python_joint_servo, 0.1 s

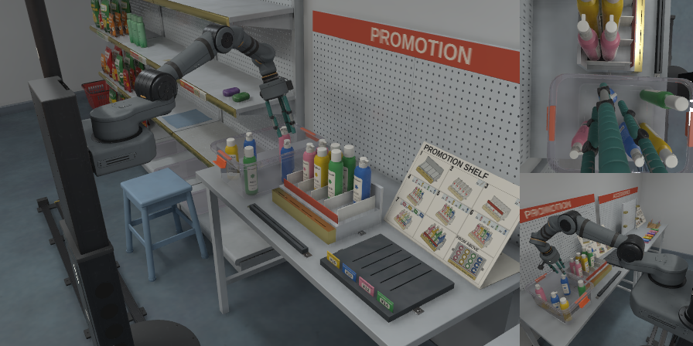R joints -11 -3 63 62 -44 68 55, 709 48 202, 9 -35 -93, -72 -67 18, 49. Torso joints 901. Base. Camera -271 -1465 944, 44 78 -45, 86 -51 -5
arm.servo_j([-0.200, -0.055, 1.091, 1.080, -0.774, 1.193, 0.961])
arm.gripper.move(0.049)
torso.move(0.901)
base.move(0.000, 0.000, 0.000)

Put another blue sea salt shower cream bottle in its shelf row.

arm.servo_j([-0.198, -0.056, 1.094, 1.088, -0.771, 1.178, 0.968])
